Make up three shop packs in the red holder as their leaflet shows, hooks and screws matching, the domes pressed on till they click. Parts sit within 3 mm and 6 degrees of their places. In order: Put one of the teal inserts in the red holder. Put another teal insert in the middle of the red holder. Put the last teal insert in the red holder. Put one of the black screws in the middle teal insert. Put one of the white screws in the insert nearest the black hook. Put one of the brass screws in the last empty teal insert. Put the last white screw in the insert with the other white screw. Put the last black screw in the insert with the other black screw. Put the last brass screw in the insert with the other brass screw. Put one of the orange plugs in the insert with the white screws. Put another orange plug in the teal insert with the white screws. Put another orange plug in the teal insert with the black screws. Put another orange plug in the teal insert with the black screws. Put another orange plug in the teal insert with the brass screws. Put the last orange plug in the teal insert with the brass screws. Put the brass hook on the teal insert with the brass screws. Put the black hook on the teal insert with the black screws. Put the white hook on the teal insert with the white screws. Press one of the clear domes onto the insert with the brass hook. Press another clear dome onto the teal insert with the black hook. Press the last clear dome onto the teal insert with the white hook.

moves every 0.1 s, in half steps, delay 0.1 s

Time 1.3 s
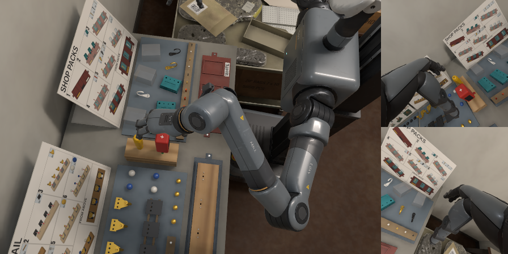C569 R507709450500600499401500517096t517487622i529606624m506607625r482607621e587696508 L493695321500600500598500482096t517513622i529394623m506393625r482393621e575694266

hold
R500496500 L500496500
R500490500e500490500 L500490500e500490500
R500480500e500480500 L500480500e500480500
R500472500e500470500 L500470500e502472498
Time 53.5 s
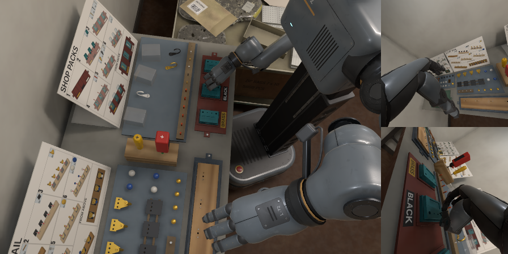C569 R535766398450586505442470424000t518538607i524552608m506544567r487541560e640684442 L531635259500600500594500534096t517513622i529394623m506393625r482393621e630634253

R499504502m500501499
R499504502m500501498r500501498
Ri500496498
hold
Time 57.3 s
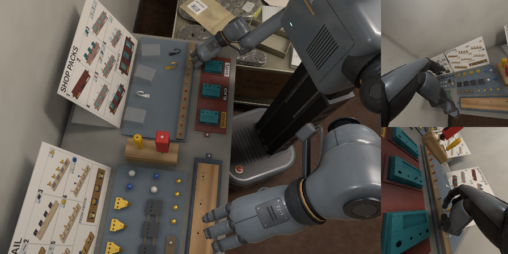C569 R521763428463592517425481437005t518531607i525561609m506543574r487540566e630684463 L531635260500600500594500534096t517513622i529394623m506393625r482393621e630634253

R465500572503516491500e463496548
R477504551502510494500
R487508529501506496500
R493508512
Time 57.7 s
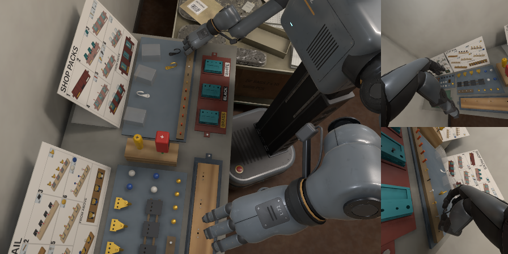C569 R515764440470593521419487443005t518531607i525561609m506543574r487540566e624684470 L531635260500600500594500534096t517513622i529394623m506393625r482393621e630634253

R499506502
hold
hold
hold
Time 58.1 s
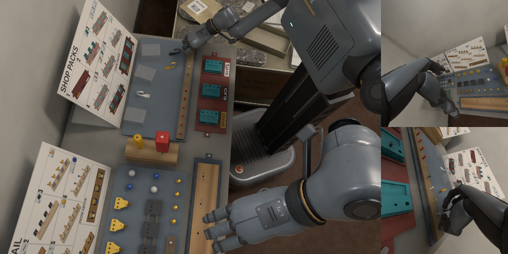C569 R516765440470593521419487443005t518531607i525561609m506543574r487540566e624684470 L531635259500600500594500534096t517513622i529394623m506393625r482393621e630634253

hold
hold
R500500500
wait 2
R500508500
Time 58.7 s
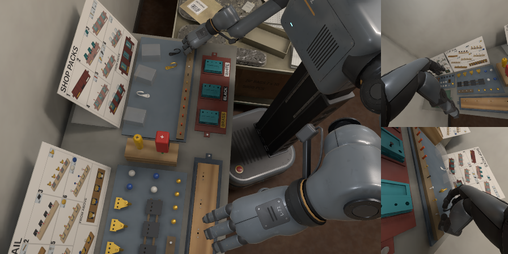C569 R516765440470593521419487443005t518531607i525561609m506543574r487540566e624684470 L531635259500600500594500534096t517513622i529394623m506393625r482393621e630634253

R500516500
R500518500
R500520500
R500516500
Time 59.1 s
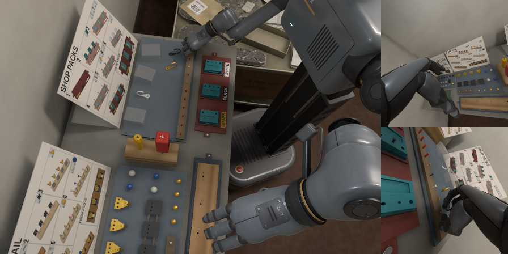C569 R515769440470593521419487443005t518531607i525561609m506543574r487540566e623686468 L531635260500600500594500534096t517513622i529394623m506393625r482393621e630634253

R499512502
hold
R500502500
Ri500497500
Rt500503501i500495500
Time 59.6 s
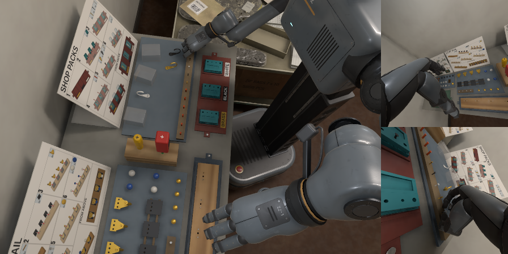C569 R515770440470593521419487443004t517531607i525561609m506543574r487540566e623687467 L531635260500600500594500534096t517513622i529394623m506393625r482393621e630634253

Ri500495500
Rt500504500i500495499
Rt500504500i499495500
Ri499495500
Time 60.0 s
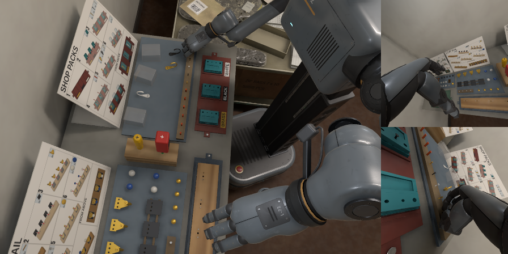C569 R516770440470593521419487443000t517535608i525554609m506543574r487540566e623687467 L531635260500600500594500534096t517513622i529394623m506393625r482393621e630634253

Rt500503500
Rt500501500
Rt501501499i500499499
Rt501504498i500497498m500500498r500501498
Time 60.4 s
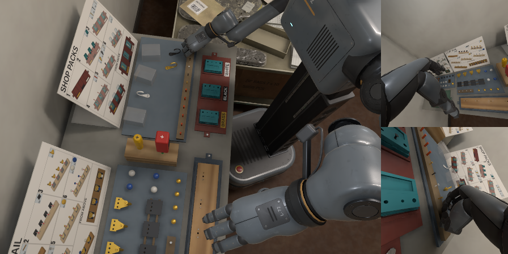C569 R515770440470593521419487443000t517536608i524552609m506543574r487540566e623687467 L531635259500600500594500534096t517513622i529394623m506393625r482393621e630634253

Rt501506497i500495497m500500497r500500497
Rt501503498i500497498m500500497
Rt500502499i500498499m500500497r500500497
Rm500500497r500500497
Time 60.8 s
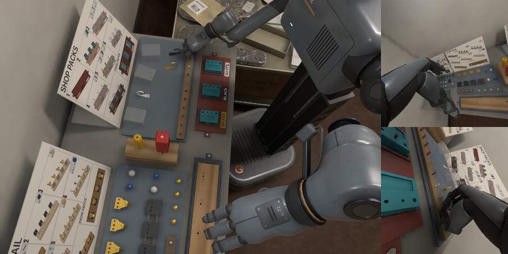C569 R515771440470593521419487443000t517537607i524551608m506543571r487540563e623687467 L531635259500600500594500534096t517513622i529394623m506393625r482393621e630634253

Rm500500497
R500498500r500501498
R500488500
R503476499
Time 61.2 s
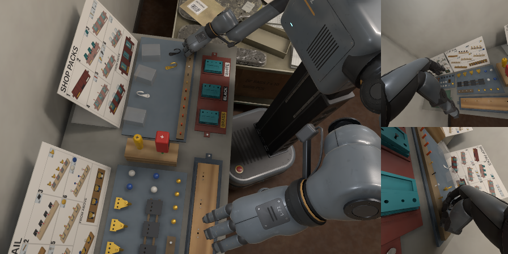C569 R515769440470593521419487443000t517537607i524551608m506543568r487541560e623687468 L531635260500600500594500534096t517513622i529394623m506393625r482393621e630634253

R518472492499494504500
R537474480498488506500
R560480465495480507500i500497499
R579488455492472510500
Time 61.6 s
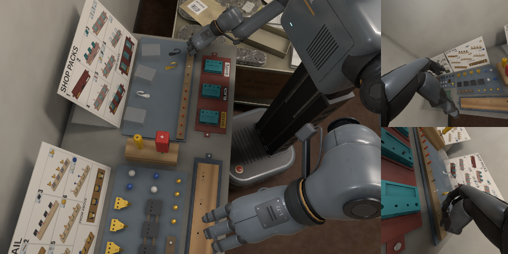C569 R523764436465592516424483437000t517537607i524551608m506543568r487541560e630680469 L531635260500600500594500534096t517513622i529394623m506393625r482393621e630634253

R578494457494472511500m500501499
R565498464495476509500t501503499i500497498m500501498r500501499
R543506476495484507500t501504498i500496497r500501498
R523512489497492503500m500500497r500501498
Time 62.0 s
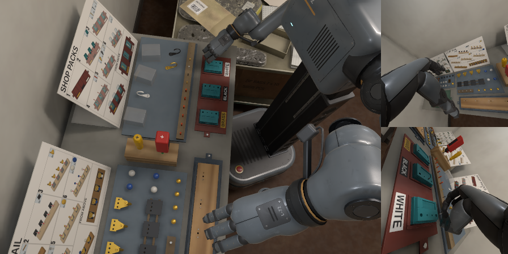C569 R537763427457590506438475425000t517537607i524551609m506544566r487542559e638674466 L531635259500600500594500534096t517513622i529394623m506393625r482393621e630634253

R508510496r500501498
R503508499t501502500i500498499m500500499r500500499
Rm500500501r500499501
Rm500500502
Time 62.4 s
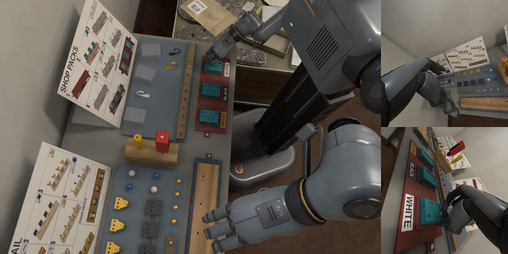C569 R538765427457590505439475425000t517537608i524551609m506544565r487542558e638674465 L531635260500600500594500534096t517513622i529394623m506393625r482393621e630634253

Rt501502499i500497499m500500502r500499502
hold
hold
hold
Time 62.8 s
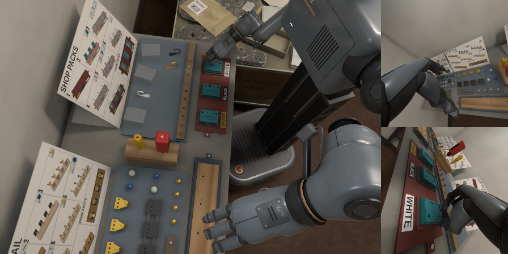C569 R538765427457590505439475425000t517537608i524551609m506544567r487541560e638674466 L531635260500600500594500534096t517513622i529394623m506393625r482393621e630634253

hold
R500502506493498502500
R500502513486496503500
R498504510488496504500
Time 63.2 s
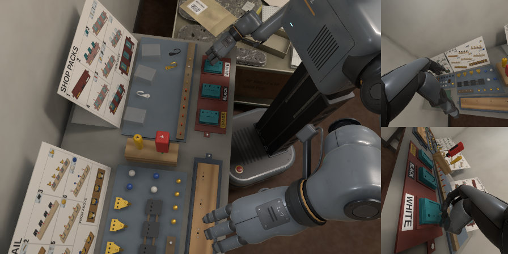C569 R538765428455589500441470425000t517537608i524550609m506544567r487541560e637674468 L531635259500600500594500534096t517513622i529394623m506393625r482393621e630634253

R499506504
R500504500500500500500
R501504498
R501504498
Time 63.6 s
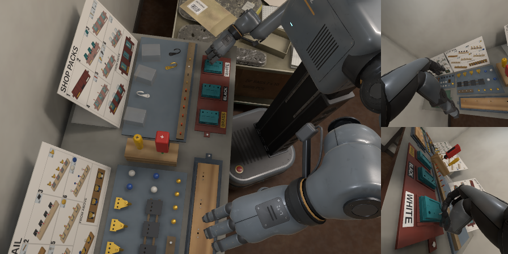C569 R538766428455589498441468425000t517537608i524550609m506544567r487541560e636674468 L531635260500600500594500534096t517513622i529394623m506393625r482393621e630634253

hold
hold
R499506502
R499510502
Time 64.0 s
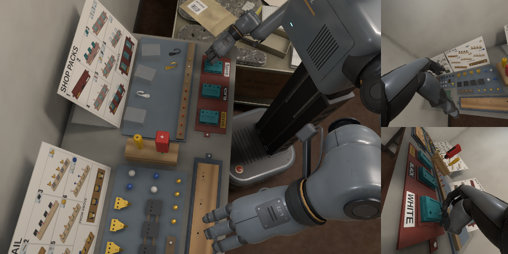C569 R538767428455589498441468425000t517537608i524550609m506544567r487541560e636675468 L531635260500600500594500534096t517513622i529394623m506393625r482393621e630634253

R500508500
R500506500t500502499m500500501
R500504500t500501500i500499500
Rt500499500i500501500m500500499
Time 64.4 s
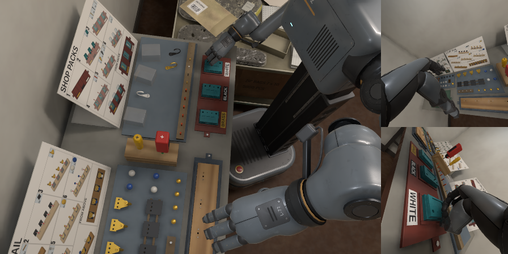C569 R538768428455589498441468425000t517537607i524551609m506544567r487541560e635676467 L531635259500600500594500534096t517513622i529394623m506393625r482393621e630634253

R500502500t500498500i500502500m500500499
Rt500497500i500503500
Rt500496501i500503500
Rt500492501i501507500m500500502r500500501
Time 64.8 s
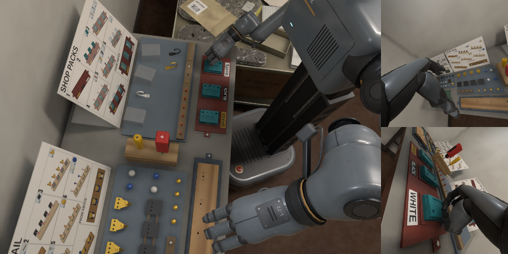C569 R538768428455589498441468425000t517536607i524553609m506544566r487541560e635676467 L531635259500600500594500534096t517513622i529394623m506393625r482393621e630634253

Rt500490501i501508500m500499505r500499504
Rt500490502m500500506r500499505
Rt500491502m500500505r500499505
Rt501494502m500500504r500500503
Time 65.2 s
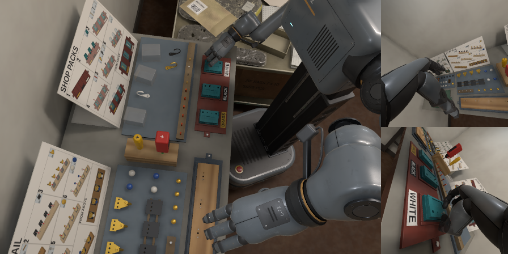C569 R538768428455589498442468425007t516528607i525561609m506544572r487540565e635676467 L531635259500600500594500534096t517513622i529394623m506393625r482393621e630634253

Rt501495501r500500502
hold
Rt502497502
Rt502498502
Rt502499502
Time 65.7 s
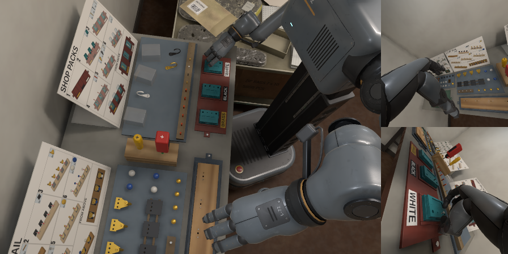C569 R538768428455589498442468425009t517527607i525561609m506544575r487540566e635675467 L531635260500600500594500534096t517513622i529394623m506393625r482393621e630634253

Rt502499501
R500502500t502500501
R498490499
R491476501500502500500
R469474503504510495500t499502500
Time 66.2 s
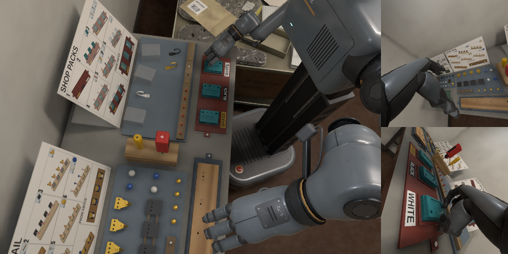C569 R537766428455589498441468426009t519527608i525561609m506544575r487540566e636674468 L531635260500600500594500534096t517513622i529394623m506393625r482393621e630634253

R447482504510520491500t499504500
R430490504512526490500
R423496505513528488500t499503500
R430498506511524489500
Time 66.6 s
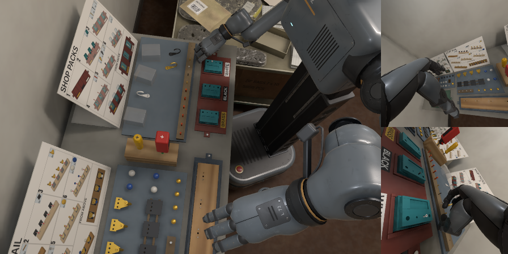C569 R523763430463592513426480436005t518531608i525561609m506544575r487540566e630682467 L531635260500600500594500534096t517513622i529394623m506393625r482393621e630634253

R443500504510520491500
R464504504507514494500
R482508502
R496508500502502501500
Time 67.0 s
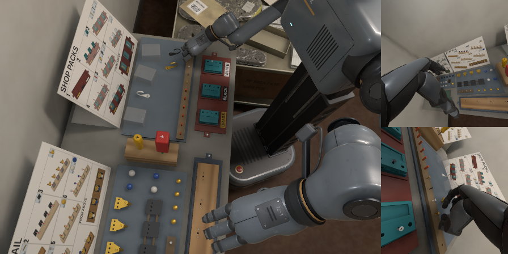C569 R514764431470593520419486443004t517531608i525561609m506544575r487540566e623688465 L531635260500600500594500534096t517513622i529394623m506393625r482393621e630634253

R500504500
hold
R499502502
hold
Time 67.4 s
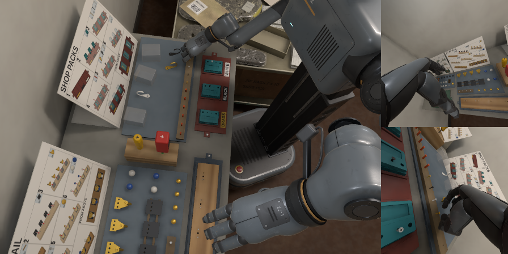C569 R514765431470593521419486443004t517531608i525561609m506544575r487540566e624688464 L531635259500600500594500534096t517513622i529394623m506393625r482393621e630634253

R500500500
hold
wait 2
R500508500
R501514498
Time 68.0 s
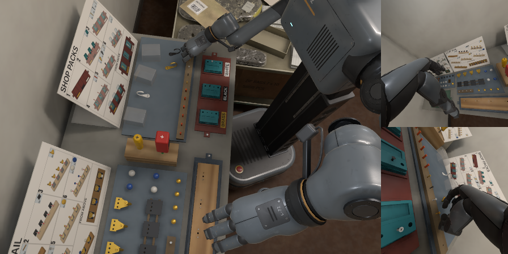C569 R514766431470593521419486443004t517531608i525561609m506544575r487540566e624689464 L531635260500600500594500534096t517513622i529394623m506393625r482393621e630634253

R499516497
R499518497
R500516500
R499512502
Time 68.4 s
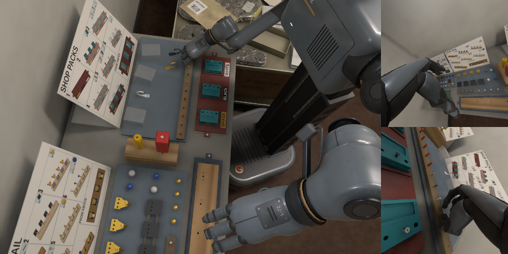C569 R514770431470593521419486443004t517531608i525561609m506544575r487540566e623690461 L531635260500600500594500534096t517513622i529394623m506393625r482393621e630634253

hold
R500502500
Rt500501500i499497500
Rt500504500i499494500
hold
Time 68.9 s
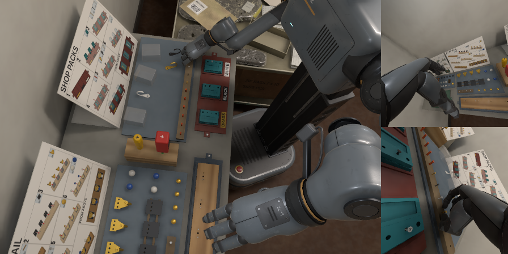C569 R514770431469593521419486443002t517532608i525559609m506544575r487540566e623691461 L531635260500600500594500534096t517513622i529394623m506393625r482393621e630634253

Rt501504500i500494500
Rt500504500i499494500
hold
Rt500499499i500499499
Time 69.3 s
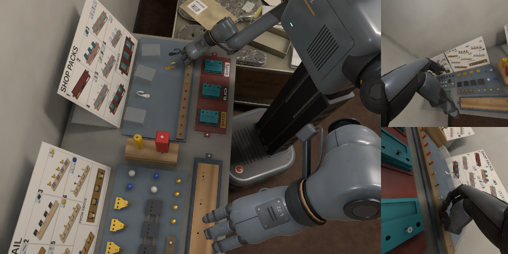C569 R514770430469593521419486443000t517537608i524552609m506544575r487540566e623691461 L531635259500600500594500534096t517513622i529394623m506393625r482393621e630634253

Rt501501498i500498498m500500499r500500499
Rt501504497i500496497m500500497r500500497
Rt501503499i500498499
Rm500500497r500500497
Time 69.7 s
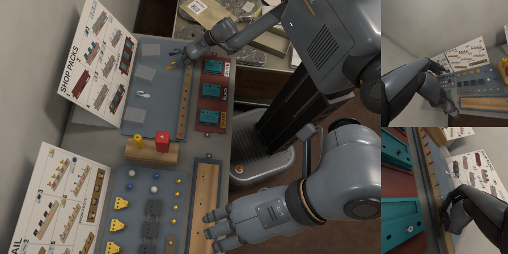C569 R514770431470593521419486443000t517537607i524551608m506544572r487540564e623691461 L531635260500600500594500534096t517513622i529394623m506393625r482393621e630634253

R500496500m500500497r500500497
R500486500m500500497
R501476498i500498499m500500497r500501498
R503464493
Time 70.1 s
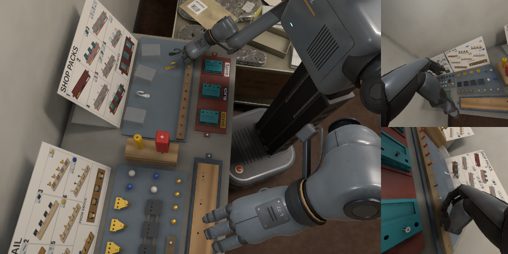C569 R514768431469593521419486443000t517537607i524551608m506544569r487540561e623690462 L531635260500600500594500534096t517513622i529394623m506393625r482393621e630634253

R504460482
R512474456497494501500
R520490429497490503500
R526498414499488504500
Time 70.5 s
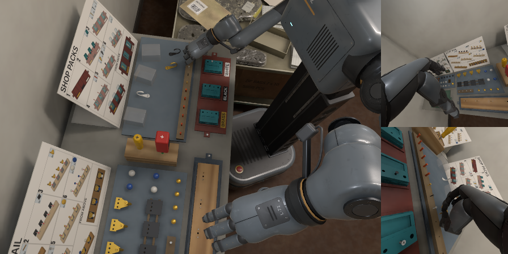C569 R517762421468593519421485440000t517537607i524551608m506544568r487541561e626689461 L531635260500600500594500534096t517513622i529394623m506393625r482393621e630634253

R527502405499488504500e514512456
R527504404496488505500e506512468
R527504404496488505500e496512483
R527502405496488505500t500502499e486512493
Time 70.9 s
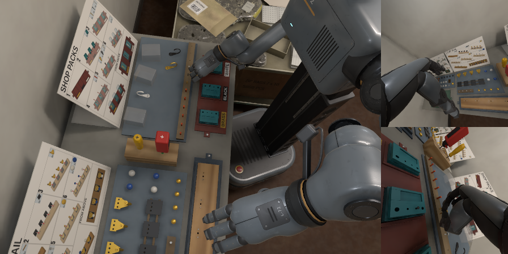C569 R523762399463592514428481434000t517537607i524551608m506544568r487541561e627692453 L531635259500600500594500534096t517513622i529394623m506393625r482393621e630634253

R526504407497486503500e480514497
R527504405497486503500e472520500
R528504408496488505500e465522502
R524504419497490503500e468520501
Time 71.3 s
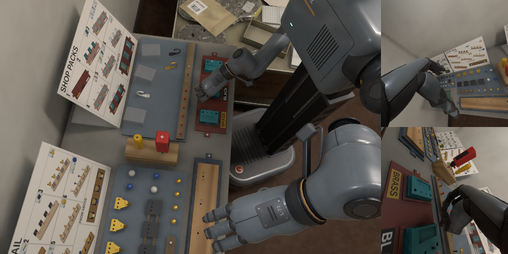C569 R528762378458591509435477427000t517537607i524551608m506544568r487541561e622696452 L531635260500600500594500534096t517513622i529394623m506393625r482393621e630634253

R518504434497490503500t501503499i500497499m500500499r500501499e467518498
R514506458m500501498r500501498e477512498
R508510479498496499500e491508497
R501508492t501502499i500498499e497504497
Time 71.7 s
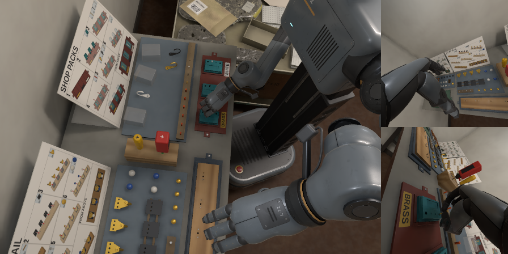C569 R531764368457590505439475425000t517537607i524551609m506545566r487542559e617699451 L531635260500600500594500534096t517513622i529394623m506393625r482393621e630634253

R501504498m500500501r500500501e499500497
R500502500
R500502500r500499501
hold
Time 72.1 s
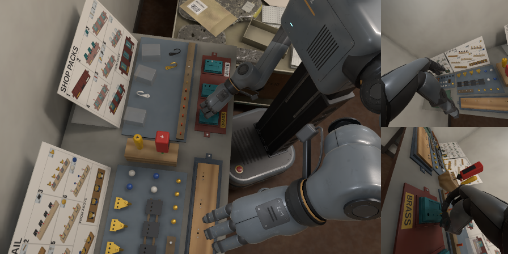C569 R531765367457590505439475425000t517537607i524551609m506545567r487541560e617699451 L531635260500600500594500534096t517513622i529394623m506393625r482393621e630634253

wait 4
R501500503494500504500
R506502507491498507500
R507504505
R503506503
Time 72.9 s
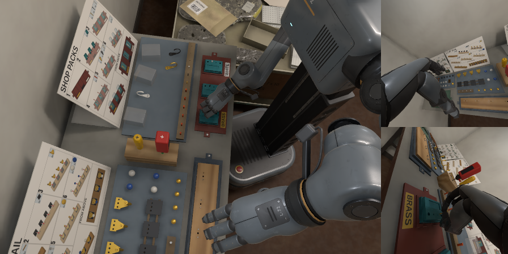C569 R532765368454589501441470425000t517537607i524551609m506545567r487541560e619697451 L531635259500600500594500534096t517513622i529394623m506393625r482393621e630634253

R500504500
R498504499
R498504499
hold
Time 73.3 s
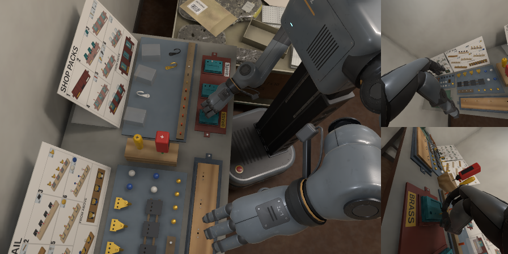C569 R532766368454589501441470425000t517537607i524551609m506545567r487541560e619698451 L531635259500600500594500534096t517513622i529394623m506393625r482393621e630634253

hold
hold
R501496498
R500490496
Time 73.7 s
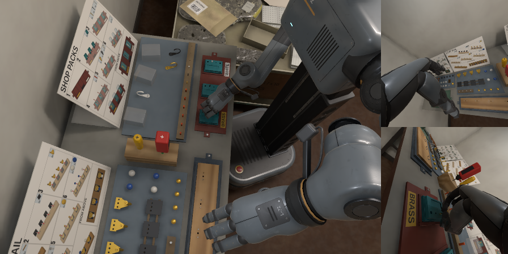C569 R532766368454589501441470425000t517537607i524551609m506545567r487541560e619698451 L531635260500600500594500534096t517513622i529394623m506393625r482393621e630634253

R500490496
R500496496
R500498496
hold
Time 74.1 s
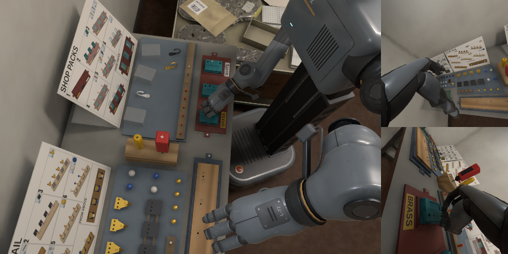C569 R532764367454589501441470425000t517537607i524551609m506545567r487541560e619698450 L531635259500600500594500534096t517513622i529394623m506393625r482393621e630634253

hold
hold
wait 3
R500504506500500504500
R501508509501500509500
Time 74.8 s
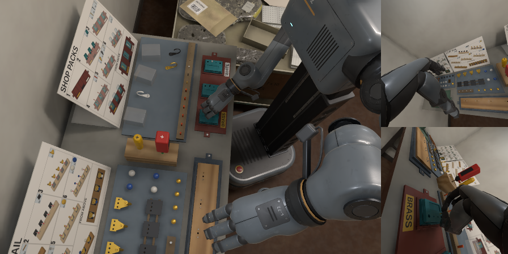C569 R532764367453588501441470425000t517537607i524551609m506545567r487541560e619698450 L531635259500600500594500534096t517513622i529394623m506393625r482393621e630634253

R502508507
R499504502
R498504499
R500504500
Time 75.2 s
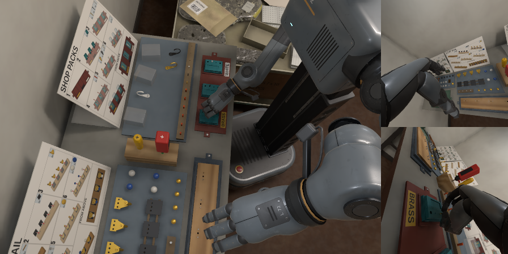C569 R532766368451587501442468425000t517537607i524551609m506545567r487541560e618698451 L531635260500600500594500534096t517513622i529394623m506393625r482393621e630634253

hold
R500502500
hold
hold
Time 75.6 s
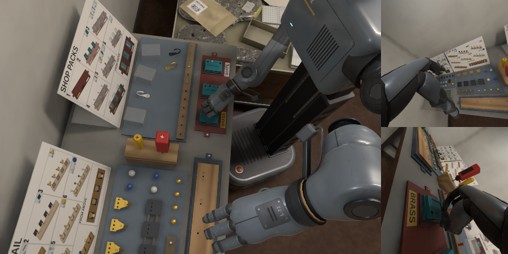C569 R532766368451587501442468425000t517537607i524551609m506545567r487541560e618698452 L531635260500600500594500534096t517513622i529394623m506393625r482393621e630634253

Rt500502500i500497498
hold
hold
hold
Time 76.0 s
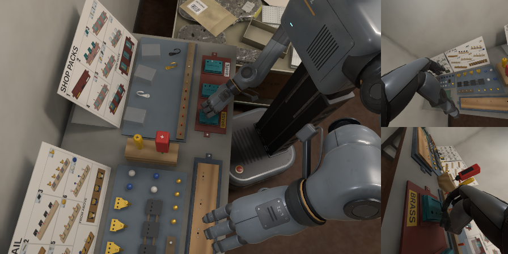C569 R532766368451587501442468425000t517537607i524551609m506545567r487541560e618698452 L531635259500600500594500534096t517513622i529394623m506393625r482393621e630634253

R500502500
hold
hold
hold
R499504502
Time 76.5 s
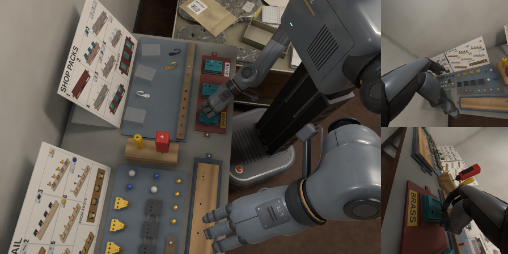C569 R532767368451587501442468425000t517537608i524551609m506545567r487541560e617698452 L531635260500600500594500534096t517513622i529394623m506393625r482393621e630634253

R499510502t500501500i500498499
Ri500499500
Rt500499500i500501500
Rt500498500i500502500
